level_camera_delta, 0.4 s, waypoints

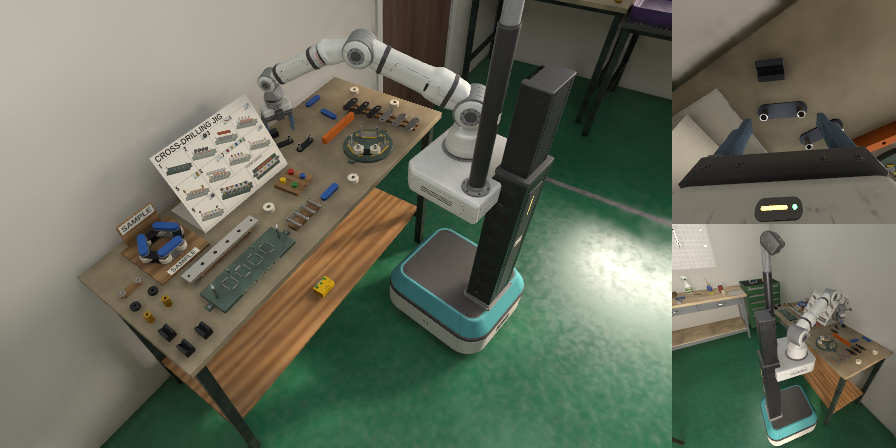R -308 1071 1455, 0 100 0, 88 0 47, 92. Base. Camera 1136, -6 75 66, 100 8 0

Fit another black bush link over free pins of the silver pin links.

R497545496500500500500 B500500500
